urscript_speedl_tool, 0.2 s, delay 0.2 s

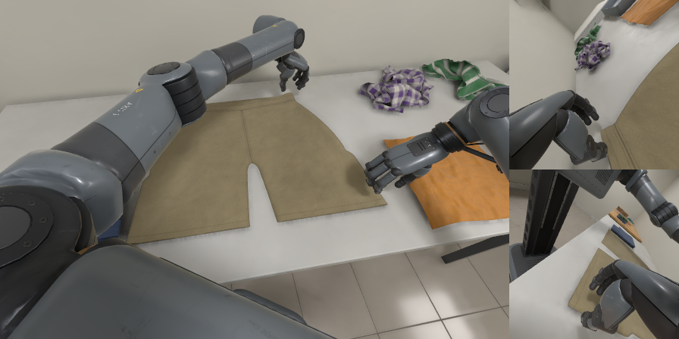R 321 452 279, 0 100 0, -99 0 -14, 41, tips 17 18 124, 26 75 124, 6 76 124, -15 76 121. L 128 457 686, -7 98 16, -93 -1 -37, 42, tips 17 -18 123, 26 -75 125, 6 -77 124, -15 -76 121. Base. Head 22 54. Camera 1311, 0 81 58, 100 0 0

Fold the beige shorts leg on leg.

speedl(in_tool([0.000, 0.000, 0.000, 0.00, 0.00, 0.00]), a=5) # right
rq_move(150) # right
set_thumb([0.000, 0.000, 0.000]) # right
set_index([0.000, 0.005, 0.000]) # right
set_middle([0.000, 0.000, 0.000]) # right
set_ring([0.000, 0.000, 0.000]) # right
speedl(in_tool([-0.001, 0.001, 0.001, 0.00, 0.00, 0.00]), a=5) # left
rq_move(150) # left
set_thumb([-0.001, 0.026, 0.004]) # left
set_index([-0.001, -0.016, 0.003]) # left
set_middle([0.000, 0.000, 0.000]) # left
set_ring([0.000, 0.000, 0.000]) # left
set_base([0.000, 0.000, 0.00])
set_head([0.00, 0.00])
